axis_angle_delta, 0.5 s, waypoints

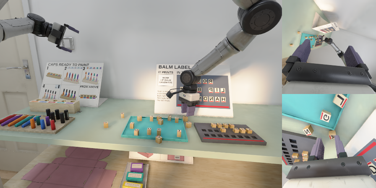R 334 -257 853, 0 0 -100, 72 69 0, 32. L 224 328 1194, 62 -66 -42, 27 -33 91, 94. Base. Camera -434 -331 1151, 89 38 -27, 39 -92 0

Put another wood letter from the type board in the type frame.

right position: 0.5 1.2 -0.5; rotation: 0.01 0.02 1.00 1.8
left position: 0.0 0.0 0.0
base: 0.0 0.0 0.0
